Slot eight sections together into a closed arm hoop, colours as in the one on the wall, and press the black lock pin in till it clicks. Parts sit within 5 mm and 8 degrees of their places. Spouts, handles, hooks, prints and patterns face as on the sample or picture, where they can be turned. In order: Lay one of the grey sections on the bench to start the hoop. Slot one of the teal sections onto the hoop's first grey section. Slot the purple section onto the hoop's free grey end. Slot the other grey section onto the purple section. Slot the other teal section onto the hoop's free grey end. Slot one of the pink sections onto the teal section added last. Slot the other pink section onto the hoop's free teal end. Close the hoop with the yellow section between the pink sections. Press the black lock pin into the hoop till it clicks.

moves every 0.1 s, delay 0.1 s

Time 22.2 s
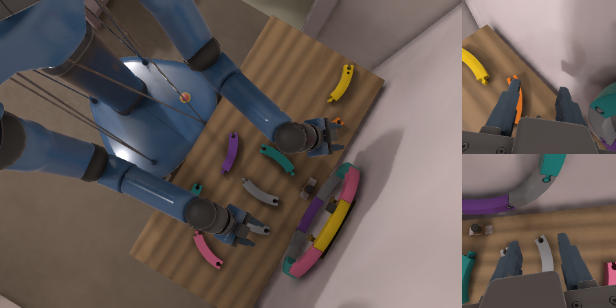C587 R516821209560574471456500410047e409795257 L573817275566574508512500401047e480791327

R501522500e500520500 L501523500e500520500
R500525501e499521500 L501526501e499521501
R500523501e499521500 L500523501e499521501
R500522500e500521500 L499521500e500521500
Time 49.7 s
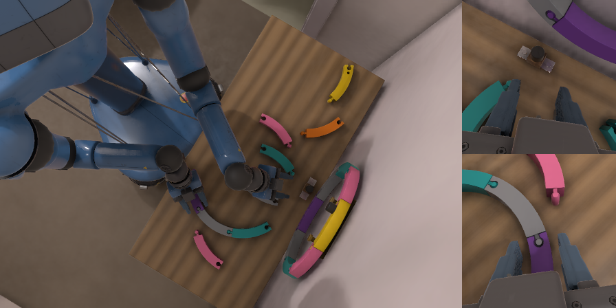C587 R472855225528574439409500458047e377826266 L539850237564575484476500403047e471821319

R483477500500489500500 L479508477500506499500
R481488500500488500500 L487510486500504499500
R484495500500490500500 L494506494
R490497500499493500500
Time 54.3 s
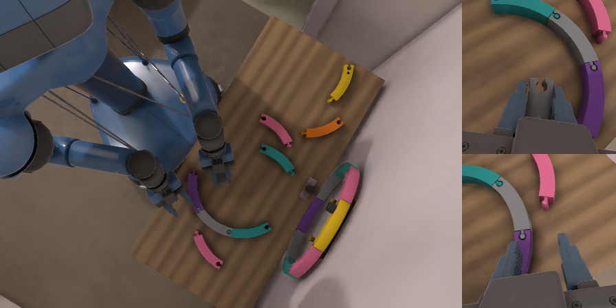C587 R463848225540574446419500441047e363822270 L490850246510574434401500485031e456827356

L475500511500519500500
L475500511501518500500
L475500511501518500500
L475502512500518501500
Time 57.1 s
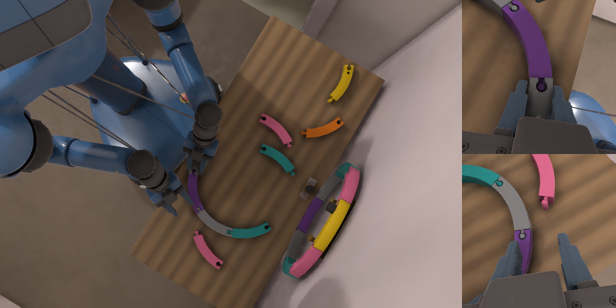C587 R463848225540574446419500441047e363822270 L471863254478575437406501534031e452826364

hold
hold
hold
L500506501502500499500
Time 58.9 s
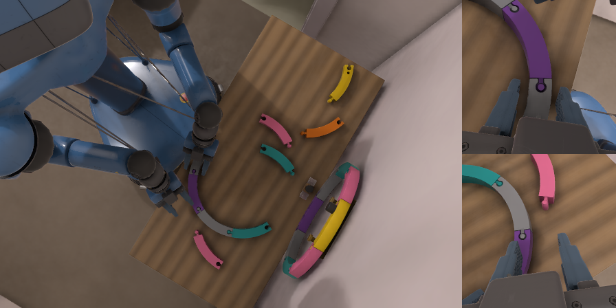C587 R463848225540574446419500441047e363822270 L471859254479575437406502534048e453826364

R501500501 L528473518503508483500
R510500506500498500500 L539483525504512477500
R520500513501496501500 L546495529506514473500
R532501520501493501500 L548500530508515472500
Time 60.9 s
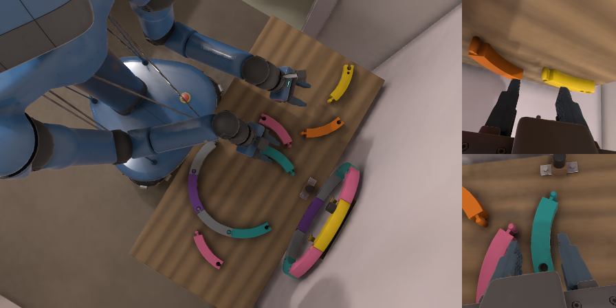C587 R531853267561575472459500409047e418824269 L556848310569571483523501597048e447827356

hold
L500500500
R500501500
R499506500
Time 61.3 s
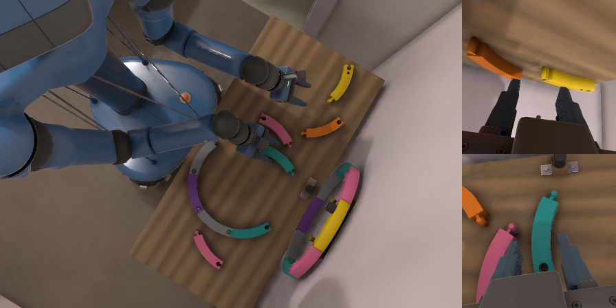C587 R531853267561575473459500409047e418824269 L556848310569570484523500597048e447827356

R499513501
R499517501
R499517500
R499514500
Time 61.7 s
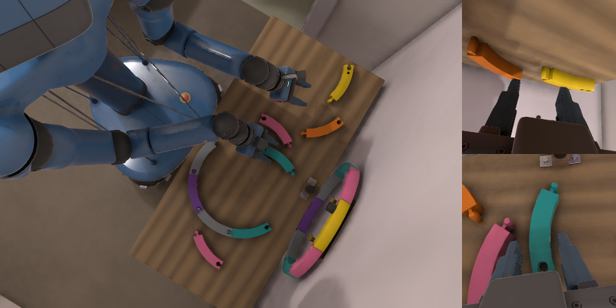C587 R531860267561575473459500409047e417824269 L556848310569570484523500597048e447827356

R500510500
R500505500
hold
R500500500
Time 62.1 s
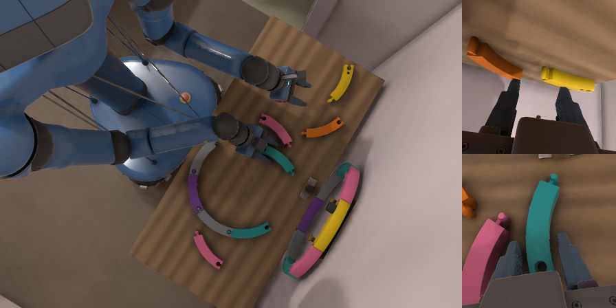C587 R531863267561575473459500409047e417824269 L556848310569570484523500597048e447827356

R500500500500500500460
R500500500500500499460
R500499500500500500460
R500499501500500500500
R500500500500500500461
hold
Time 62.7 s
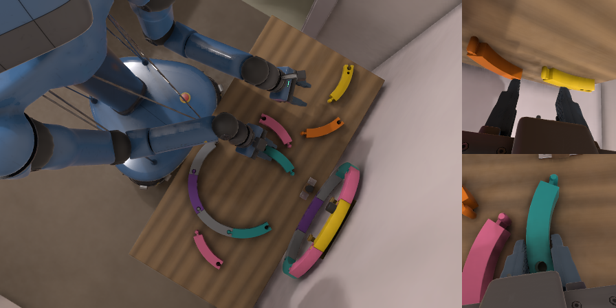C587 R531863268561574473459500409029e417824269 L556848310569570484523500597048e447827356

hold
R500500500
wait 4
R499490500
R497479501500498500500
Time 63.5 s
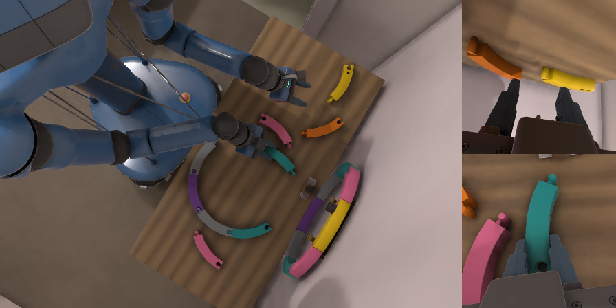C587 R531861267561575473459500409028e417824269 L556848310569570484523500597048e447827356

R490472504500493500500
R482472506500488500500
R477481507500485499500
R474492507500483499500
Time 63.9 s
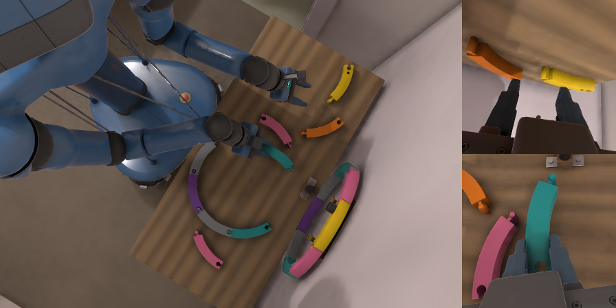C587 R525851270564575481471500404028e409826267 L556848310569570484523500597048e447827356

R473499508500482500500
R474500509500482500500
R474500508500483500500
R473500509500483500500
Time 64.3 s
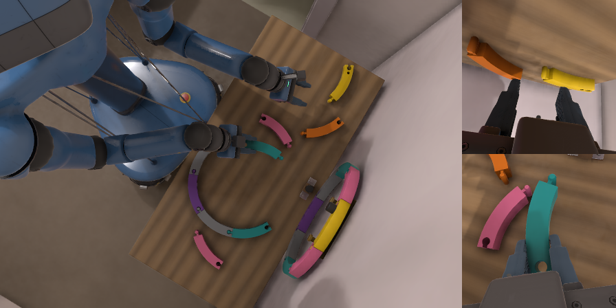C587 R513850273567574499498500400028e396827265 L556848310569570484523500597048e447827356

R473500509500482500500
R473500508500482500500
R474502508500483500500
R476505507500485500500
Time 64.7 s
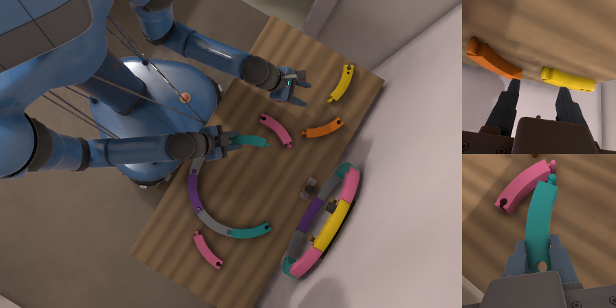C587 R501850277565574517525500403028e385827264 L556848310569570484523500597048e447827356

R481510506500488500500
R488512504500492500500
R495508501
R499502500
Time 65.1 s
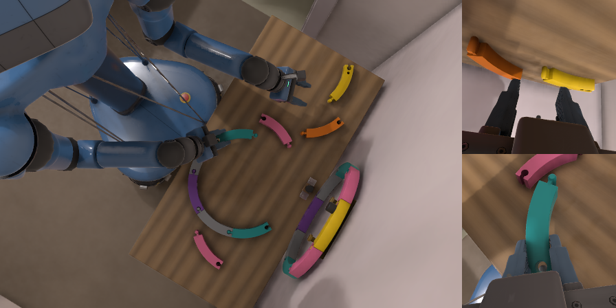C587 R494855279561574527540500408028e380827265 L556848310569570484523500597048e447827356

hold
hold
R499503500500500499500
R499506500500501499500
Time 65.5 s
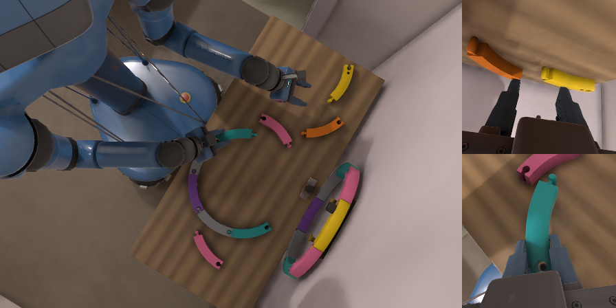C587 R494855279561574527540500408028e379826265 L556848310569570484523500597048e447827356

R499508500
R500509500
R500512500
R499516500
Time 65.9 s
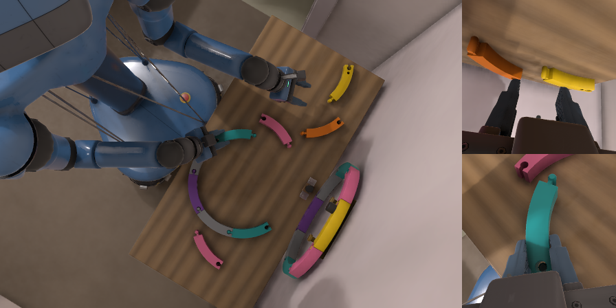C587 R494858279562574526539500408028e378826265 L556848310569570484523500597048e447826356

R499517500500500499500
R500516500
R499516500501500499500
R499514500501500498500
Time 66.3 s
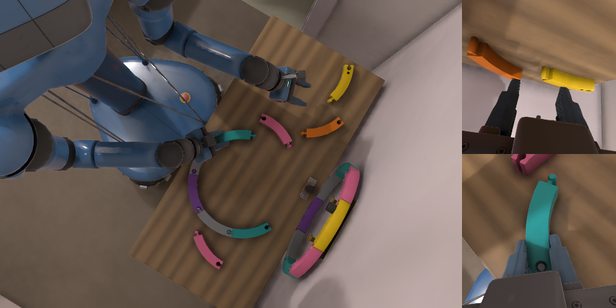C587 R494862279564572527539499408028e377826265 L556848310569570484523500597048e447826356

R499514500500500499500
hold
hold
R500510500499500503500 L492501492500503501500
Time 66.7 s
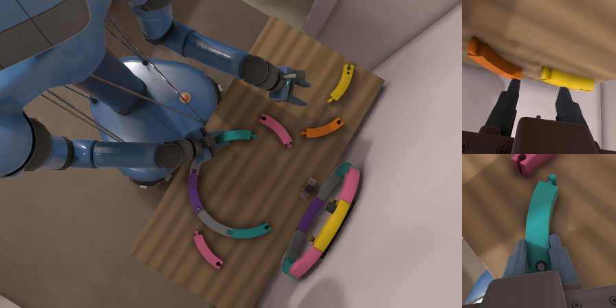C587 R494862279564572527539499408028e377826265 L556848310569570484523500597048e447826356

R500506500498500504500 L482501484500507501500
R500502500 L472502476500510501500
R501499500 L464502471500513501500
R501498500 L460503469500514501500
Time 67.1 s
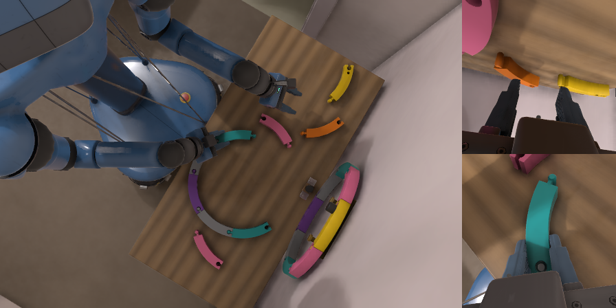C587 R494863279562574526539499408028e378826265 L542849299564571473539500592048e443825361

R502498500500501500519 L462505471500513500500
L472509478500510500500
R501499500 L483512487499506500500
L492508494499503500500
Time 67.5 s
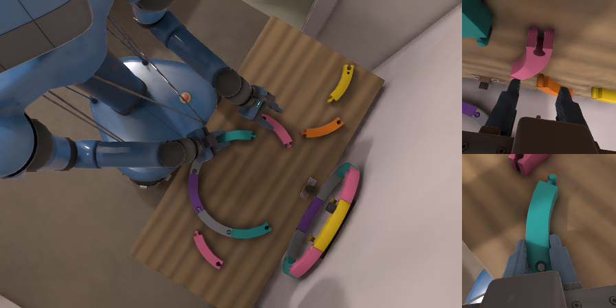C587 R494862279562574525538500408028e378826265 L532852291561571465550500587048e441824368

hold
L500500499
R500498499
R499489498
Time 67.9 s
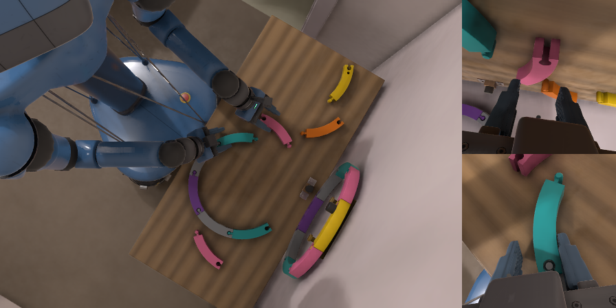C587 R495862279562574525538499408047e379826265 L531853291561571464551500586048e441824368

R498478496500502501500
R496474483500508504500
R494474469500515507500
R491484456500522509500
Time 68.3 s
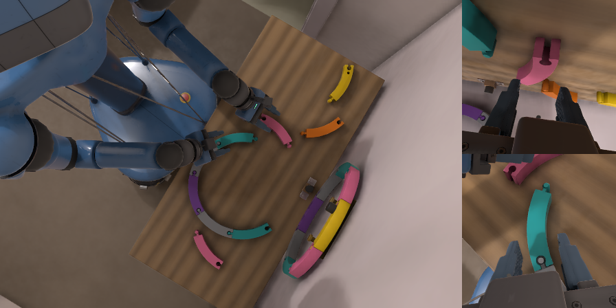C587 R493851271560578518527501404047e380827265 L531853291561571464551500586048e441824368

R490495448500527510500
R489500445500529509500
R488501444499529507500
R488501444498530505500
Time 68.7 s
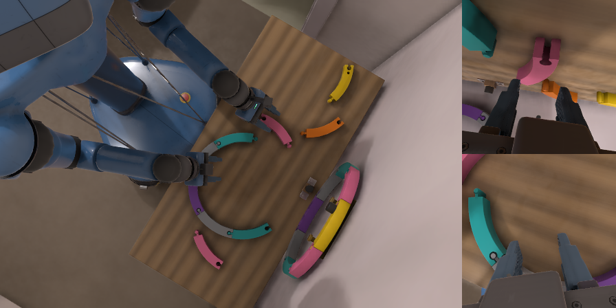C587 R488850248553585494486503401047e383827266 L531853291561571464551500586048e441824368

R488500444497530503500
R488500444496530501500
R487500444495530499500
R488499444494530497500
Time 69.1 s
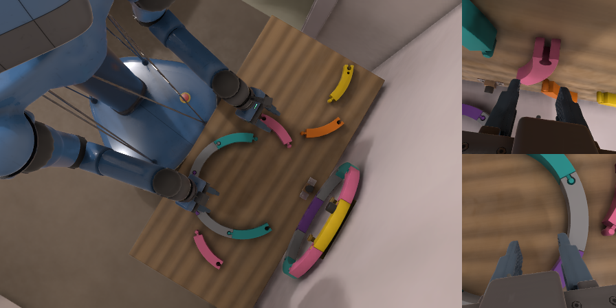C587 R483850224543585469444498417047e387827267 L531853291561571464551500586048e441824368

R488499444494530495500
R488500446493528494500
R489502450493525493500
R492507463494519494500
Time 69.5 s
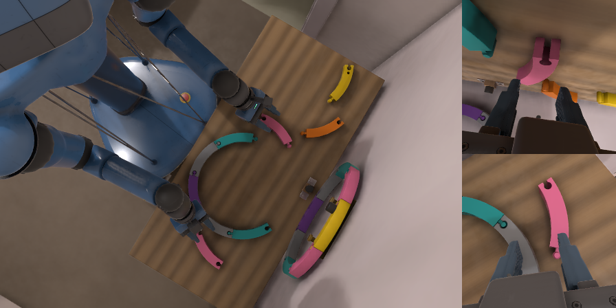C587 R478850200532577446415498448047e390827266 L531853291561571464551500586048e441824368

R495510478496511496500
R497507490498505498500
hold
hold
